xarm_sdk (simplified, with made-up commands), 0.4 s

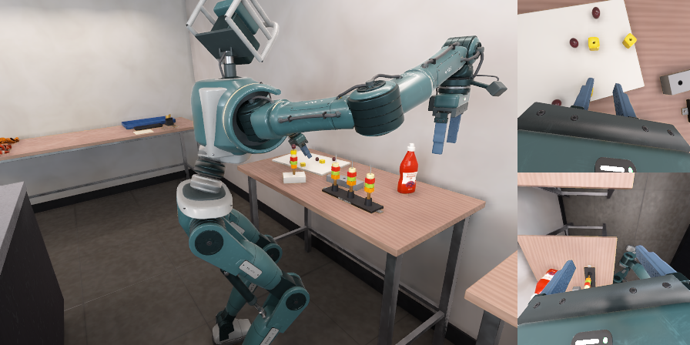R 468 -409 306, 0 0 -100, -87 -50 0, 110. L 444 337 79, 50 -2 -87, -4 -100 0, 36. Base. Camera -161 -979 518, 24 91 -34, 96 -28 -6
right.set_servo_cartesian([467.7, -408.5, 306.2, -180.0, 0.2, -60.2])
right.set_gripper_position(850)
left.set_servo_cartesian([444.5, 336.7, 79.1, 179.8, -29.8, -2.4])
left.set_gripper_position(276)
base.move(0.0, 0.0, 0.0)

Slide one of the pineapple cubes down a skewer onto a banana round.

right.set_servo_cartesian([467.8, -408.5, 306.3, -180.0, 0.2, -60.2])
left.set_servo_cartesian([431.2, 364.6, 54.6, 179.8, -30.2, -3.1])
base.move(-0.1, 0.0, 0.0)
